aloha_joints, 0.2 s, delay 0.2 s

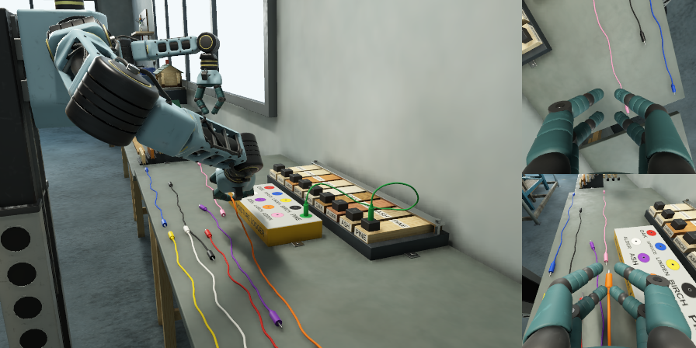R joints 14 78 -48 119 124 -38 8, 361 -158 107, 12 82 -56, 99 -14 0, 14, tips 19 -15 131, 19 15 131, -19 8 130, -19 -10 131. L joints 81 75 -76 103 94 -95 3, 443 363 229, -4 -8 -100, -91 42 0, 13, tips 19 15 131, 19 -15 131, -19 -15 131, -19 16 131. Torso joints 741. Base. Camera 94 -1110 419, 33 91 -27, 94 -34 -2
[1.411, 1.310, -1.327, 1.789, 1.638, -1.664, 0.046, 0.12, 0.019, 0.015, 0.131, 0.019, -0.015, 0.131, -0.019, -0.015, 0.131, -0.019, 0.016, 0.131, 0.243, 1.362, -0.832, 2.072, 2.163, -0.661, 0.132, 0.12, 0.019, -0.015, 0.131, 0.019, 0.015, 0.131, -0.019, 0.008, 0.130, -0.019, -0.010, 0.131, 0.741, 0.000, 0.000, 0.000]

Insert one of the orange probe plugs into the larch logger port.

[1.410, 1.310, -1.327, 1.788, 1.639, -1.664, 0.045, 0.12, 0.019, 0.015, 0.132, 0.019, -0.015, 0.131, -0.019, -0.015, 0.132, -0.019, 0.016, 0.132, 0.688, 1.209, -0.855, 2.267, 1.541, -1.215, 0.997, 0.13, 0.019, -0.015, 0.132, 0.019, 0.015, 0.131, -0.019, -0.003, 0.125, -0.021, 0.001, 0.126, 0.741, 0.000, 0.000, 0.000]
